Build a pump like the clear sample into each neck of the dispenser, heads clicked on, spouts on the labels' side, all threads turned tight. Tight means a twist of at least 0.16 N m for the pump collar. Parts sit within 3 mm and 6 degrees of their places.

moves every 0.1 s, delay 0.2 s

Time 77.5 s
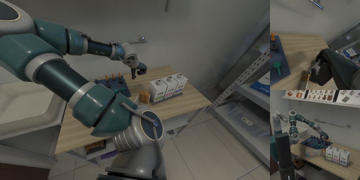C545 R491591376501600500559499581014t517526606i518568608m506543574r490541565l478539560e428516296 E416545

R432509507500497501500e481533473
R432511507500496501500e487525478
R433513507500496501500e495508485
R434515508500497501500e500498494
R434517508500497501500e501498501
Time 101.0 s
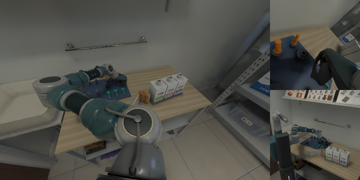C545 R474628401500600500583500556002t517534606i519556608m507544567r490541559l478541554e424556312 E416545

R524486497
R524487497
R524488496
R524488496
R524488496e508485511
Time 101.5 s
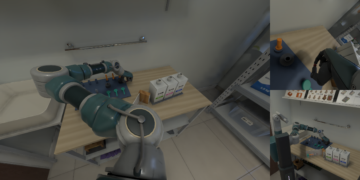C545 R485622399500600500583500556002t517534606i519556608m507544567r490541559l478541554e427548315 E416545

R524488497
R524488496
R524488496
R525488496
R525489497
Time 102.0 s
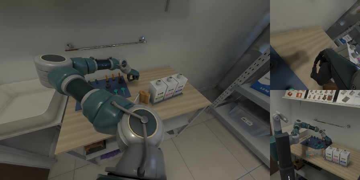C545 R497617398500600500583500556002t517534606i519556608m507544567r490541559l478541554e431541320 E416545

R525489497
R524489496e514485512
R525489496501500500500e516483512
R525489496e516486512
R525490496e515490512
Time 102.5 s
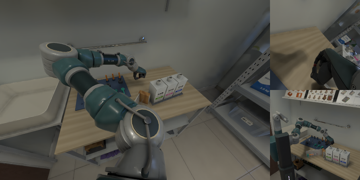C545 R511611396500600500583500556002t517534606i519556608m507544567r490541559l478541554e437532326 E416545

R525490496
R526490496
R525490496
R525490496
R525490496
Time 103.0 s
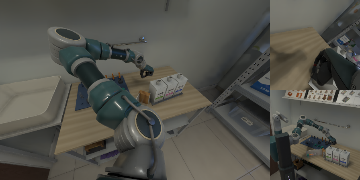C545 R522606395500600500583500556002t517534606i519556608m507544567r490541559l478541554e445526331 E416545

R526491496t501503499i500497498
R525491496
R525491496
R525491496e520492510
R526491496e521492510
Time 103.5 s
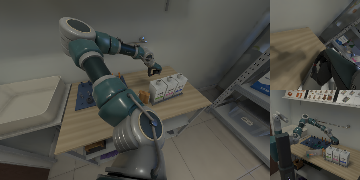C545 R535602393500600500583500556002t518534607i519556608m507544567r490541559l478541554e453522335 E416545

R526491496e519495510
R526491496e518499510
R525492495e518500510
R525493495
R525493496
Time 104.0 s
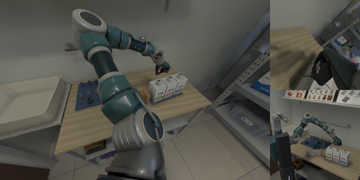C545 R548597392500600500583500556002t518534607i519556608m507544567r490541559l478541554e462518340 E416545

R526493496
R526493496
R526493495
R526493496
R526495496
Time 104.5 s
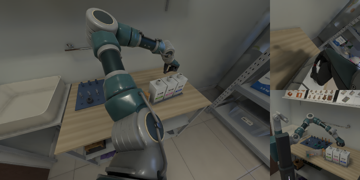C545 R562594390500600500583500556002t518534607i519556608m507544567r490541559l478541554e471519344 E416545

R526496495
R525497496
R525498496
R523500496e521507508
R520501496
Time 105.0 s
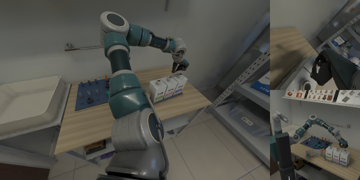C545 R574592388500600500583500556002t518534607i519556608m507544567r490541559l478541554e481522349 E416545

R512501497
hold
hold
hold
hold
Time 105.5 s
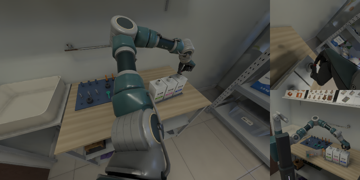C545 R581592387500600500583500556002t518534607i519556608m507544567r490541559l478541554e485523350 E416545

hold
R499500499
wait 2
R499499498500500501500
hold
R500500498
R502505498
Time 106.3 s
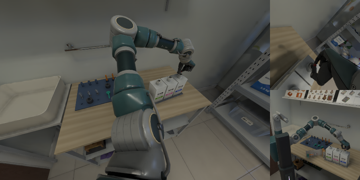C545 R580592387499600500583501556002t518534607i519556608m507544567r490541559l478541554e485523350 E416545

R504509497
R503508497
hold
hold
hold
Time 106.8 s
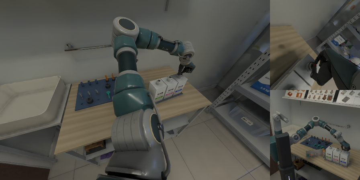C545 R582595387499600500583501556002t518534607i519556608m507544567r490541559l478541554e487524351 E416545

R499499499500499500500t500501500i500498499
Rt500501500i500499500
R500499499500498500500t500499500i500501500
Rt500498500i500502500
R500499499500498499500t500497499i500503499
Rt500497500i500503500
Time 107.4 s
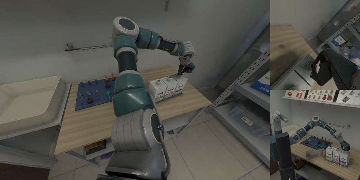C545 R582595387499600500582501558003t518533607i518558608m507544567r490541559l478541554e487524351 E416545

R499499499501498500500t500493501i499509500m500499503r500500502l500500502
Rt499489500i498514500m500499505r500500503l501498503
R500500498500501500500t498487502i498517501m500500505r500500504
R500499498500504500500t496486509i498514507m500500504l501499503
R499496499t497490507r500500502l500500502
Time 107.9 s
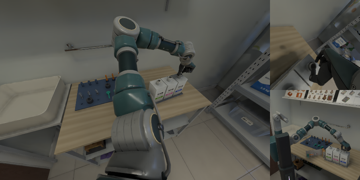C545 R582595387500600500580500559024t517520607i517573608m507543571r490541562l479539557e487524351 E416545

R499493499500502500500t498495504i499506506r500500502
R499494499t500498501m500500501l500500501
Rl500500501
Rr500499501
Rt501500500
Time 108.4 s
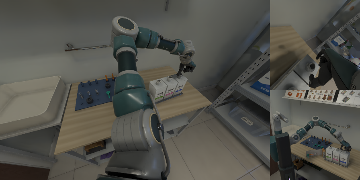C545 R582593387500600500583500556039t514510615i515584617m507543574r490541565l479539559e486524351 E416545

hold
Rt501498502i501503503m499500504
Rt501492506i503510507m499502520
Rt501485508i504516507m498522542
Rt495483505i505516504m500555544
Rt499488502i506509501m501553527
Rt501494500m502538507
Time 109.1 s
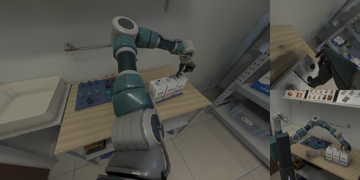C545 R582593387500600500583500556065t516497623i518600624m504555609r490540566l478539559e486524351 E416545

Rt502497499m501516499
Ri501500500
R498498498t500504501i500498501m500497500
R486493498t500510502i500492501m500490500
R471487498t500515502i500488501m500487501
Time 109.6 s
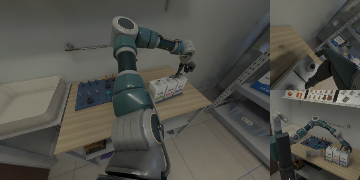C545 R581593387500600500583500556096t515488623i524605625m506604625r490540566l478539559e486524351 E416545

R453485497500499500500i500488500m500488500
R440486496500498500500t500507500i500490500m500488500e453481475
R432490495i500489500m500488500e447485470
R431494495500498500500t500502498i500489500m500488500e446493468
R431498496t500508500i500489500m500488500e446502467
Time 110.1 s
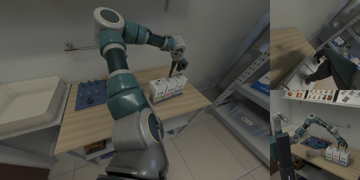C545 R561587386500600501582500558068t515504626i523588626m506586625r490540566l478539559e466515340 E416545

R430500496499498500500t500511500i500489500m500489500e447509465
R430501495t500511500i500493500m500495500e449515463
R431503495499498501500t500510500i500494500m500496500
R431505495t500510500
R432506495500498501500t500502499i500496499m500496499
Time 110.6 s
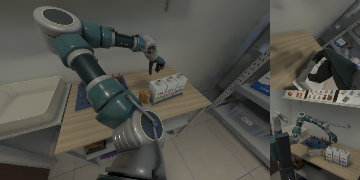C545 R521588384500600500580500560038t515517625i523571626m506570626r490540566l478539559e438520320 E416545

R432507495500498500500t500502500i500499500m500499500e466530458
R432508495t500502500i500499500e472528458
R432510496500499500500t500507499i500498499m500499499r500500499l501500499e477529460
R432511496500498501500t500501500i501500500m500501500r500500501l501500500
R433513496t500501500i500501500r500500501
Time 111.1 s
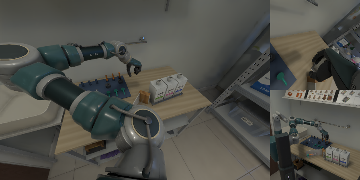C545 R485591382501600501578499562028t515524624i523568625m506568625r490540565l479539559e421535297 E416545

R433515495499498501500l500500501e490527473
R434517495e493524477
R434519496500498500500e495524480
R436523496e497523487
R438526496500498501500
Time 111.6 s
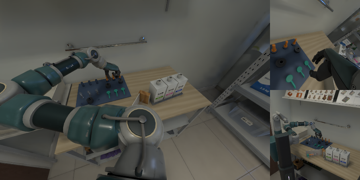C545 R450600381501600500576499565029t515525624i523568625m506569625r490540566l479539560e416549282 E416545

R443529496
R451532496500498501500
R466531497
R482526498e501513505
R494515499
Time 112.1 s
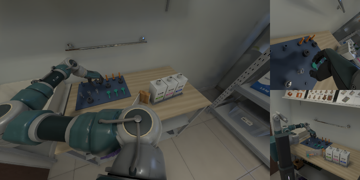C545 R423616380501600500574500567029t515525624i523568625m506569625r490540566l479539560e416562279 E416545

R499504499
hold
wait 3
R502499499
hold
R502499499
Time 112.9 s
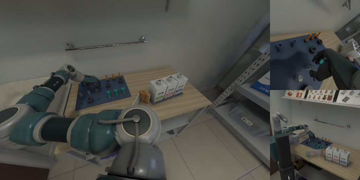C545 R421619380500600500574500567029t515525624i523568625m506569625r490540566l479539560e416562279 E416545

hold
hold
hold
R503506500t500505500i500496500m500495500e500498505
R504513501e500496507
R503515501t500505500i500496500m500495500e501499505
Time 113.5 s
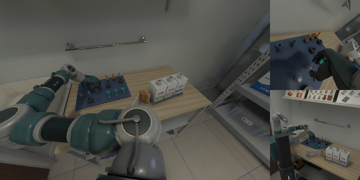C545 R421620380500600500574500567027t515526624i523568625m506568625r490540566l479539560e416562280 E416545

R502513500t500504500i500496500m500495500e501502504
R502508499t500504500i500496500m500495500e501502502
Rt499504500i500495500m500495500e500500504
Rt499500500i500495500
Ri500495500m500500499
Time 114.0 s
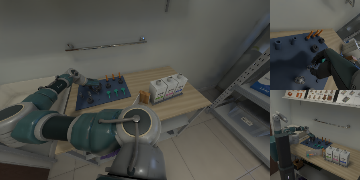C545 R422627380500600500574500567013t515532625i524561625m506560626r490540566l479539560e416562281 E416545

Rt500506498i500499499m500498498r500500499l500500499
Rt501512497i499499499m500496498r500500497l500500498
Rt501509498i499500499m500497499l501500497
Rt501507498i499498499r500500497
R502497499i500496499m500496499r500500497l501501497
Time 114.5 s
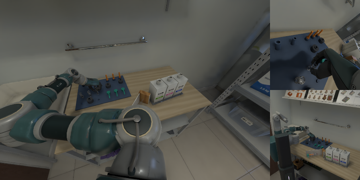C545 R422626380500600500574500567012t515533624i523561625m506560625r490540564l479539557e416561281 E416545

R507488499r500500497e500486500
R515477498r500500497l500500498e499468501
R530472497r500501498l500501498
R544473496501500500500m500496498r500501498e505446505
R550473496t501507498m500495498e510436510
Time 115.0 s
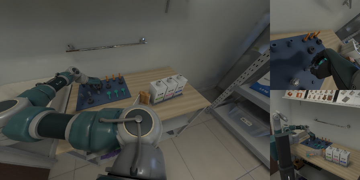C545 R429621380500600500574500567012t515533624i524560625m506559626r490540560l479540554e416553281 E416545

R550473494t501508498r500501498l500501498e513444510
R551472495
R550473495t500509498r500501498
R550474495500500500500e514467510
R551474495e517465512
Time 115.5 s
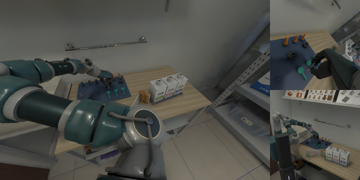C545 R457604377500600500574500567011t516533624i524560625m507559625r490542557l478541552e421525284 E416545

R552474495i499496498r499501499l500500499e520465514
R552475495e522467514
R552476495e525467514
R553476495e528468515
R553476494e527472514
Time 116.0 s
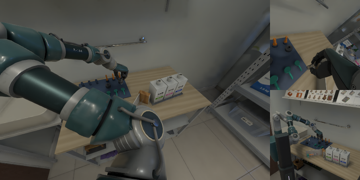C545 R481593375500600500574500567011t516533624i524560625m507559626r489543556l478542551e433506290 E416545

R553478494e527476514
R553479495e530476515
R554480495e532478516
R555482494e532481516
R555485494e535482516
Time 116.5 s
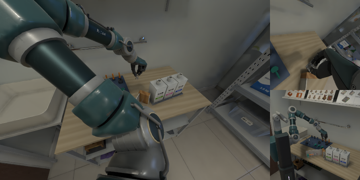C545 R508582373499600500574501567011t516533624i524560625m507559626r489543556l478541551e449491297 E416545

R555489494e539483518
R554494495e542485518
R544502496501500499500e539489517
R532507496
R516506497
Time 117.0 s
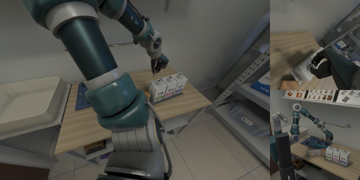C545 R534578370499600500574500567011t516533624i524560625m507559626r489543556l478541551e469482305 E416545

hold
hold
hold
R500500499
hold
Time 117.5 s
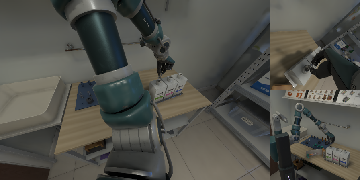C545 R538579370500600500574500567011t516533624i524560625m507559626r489543556l478541551e474481306 E416545

R500502499499500499500
R499507498497500498500
R499511498497500498500
R499514498
R500517498
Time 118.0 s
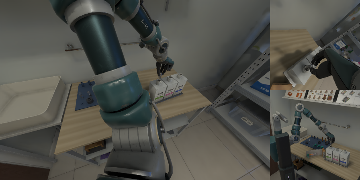C545 R538582369502600497574500567011t516533624i524560625m507559626r489543556l478541551e473483309 E416545

R500519498
R500518499
R499511499
hold
hold
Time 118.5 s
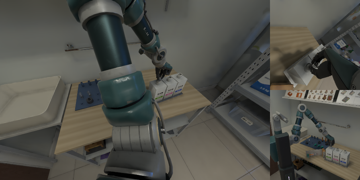C545 R538589369503600497574500567011t514533624i524559625m507559626r489543556l478541551e478483312 E416545

hold
hold
Rt503509498i499497500m499494498
R499499499
R499494499
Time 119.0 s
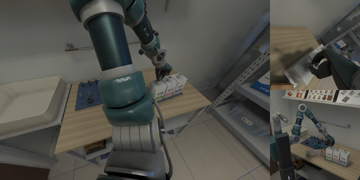C545 R538589369503600497574500567011t514534624i524560625m506560626r489543556l478541551e478483312 E416545

R499492499
R499493499
hold
hold
R501500499
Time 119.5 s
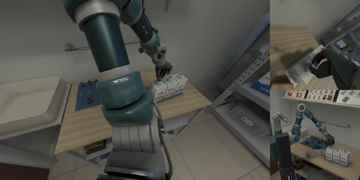C545 R538587369502600497574500567011t517533625i524561626m506558626r489543556l478541551e476483311 E416545

R500500499499501498500
R500500499497504496500
R499500500496506495500t499509497i499495498m500496498
R498500500495507494500
R499500499495507493500
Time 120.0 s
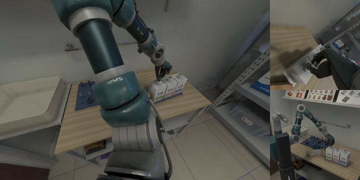C545 R538587369507600494577499564011t516533625i524560626m506558626r489543556l478541551e465489315 E416545

R500500499496506494500
R501500499497504497500
hold
hold
hold
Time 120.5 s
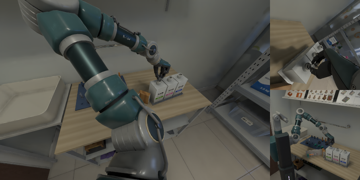C545 R538587369514598486582496557011t516533624i523560625m506559625r489543556l478541551e451503319 E416545

hold
R500502499
R501504499
R501506499
R501506499
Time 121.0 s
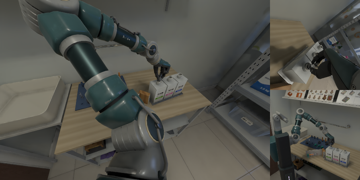C545 R538588369514598487582496557011t516533624i523560625m506559625r489543556l478541551e451503320 E416545

R500506499
R500506499
hold
R501501499
hold
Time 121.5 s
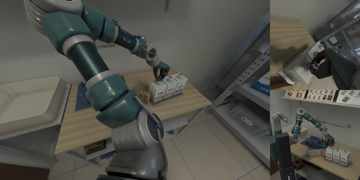C545 R538591369514598486582496557011t516533624i523560625m506559625r489543556l478541551e452503321 E416545

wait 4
R501500498
hold
hold
R500500499
hold
Rt499507498i500497499m500497499
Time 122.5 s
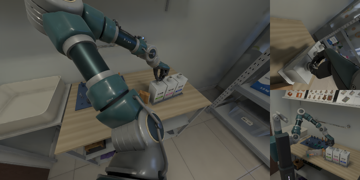C545 R538591369514598486582496557011t516533624i523560625m506559625r489543556l478541551e452503321 E416545

Rt500502500i500499500m500499500
R501499499t500499500i500501500m500501500
Rt500499500i500501500m500501500
Rt500498500i500502500m500502500
Rt500498500i500503500m500502500
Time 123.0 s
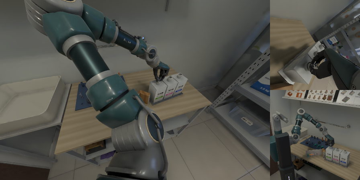C545 R538591369514598486582496557014t515532625i524561625m506560626r489543556l478541551e452503321 E416545

Rt500495500i500506500m500507500r500499501l500499501
Rt500494500i500506500m500508500r501497503
Rr500498506l500499504
Rr500499506
Rl501499506
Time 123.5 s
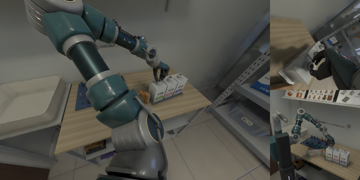C545 R538591369514598486582496557027t515526625i524568625m506568626r490540558l478541552e452503321 E416545

hold
Rm501500499r500500502l501499504
Rr500500502
Rr500500502
hold
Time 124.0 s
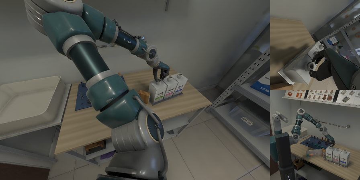C545 R538591369514598486582496557029t515524625i524568625m507569625r490540565l479539560e452503321 E416545

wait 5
Re492512505
Re485522507
Re483527508
Re484529509
R501500498e484532509
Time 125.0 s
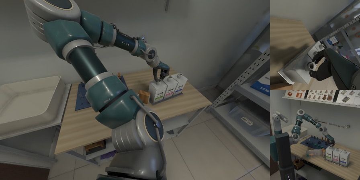C545 R538591369514598487582496557029t515524625i524568625m507569625r490540566l479539560e448510323 E416545

Re486531508
hold
hold
hold
R496488499
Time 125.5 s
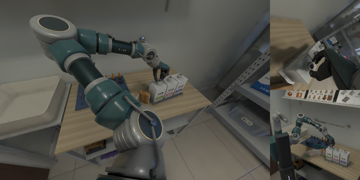C545 R538591369514598487582496557029t515524625i524568625m507569625r490540566l479539560e442520325 E416545

R487478499
R465482500501499501500
R446495501501499502500
R434506502501498502500e464526459
R432510502502498502500e468527457
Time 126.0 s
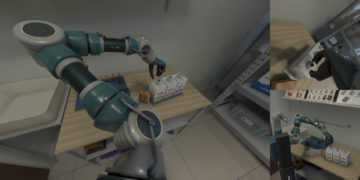C545 R522585370512599488582497558029t515524625i524569625m507569625r490540566l479539560e432525315 E416545

R433513501502498503500e472529457
R434514501502498503500e478528459
R433516501501498503500e483526461
R433516501501498503500e487526465
R434517502502498503500e491525470
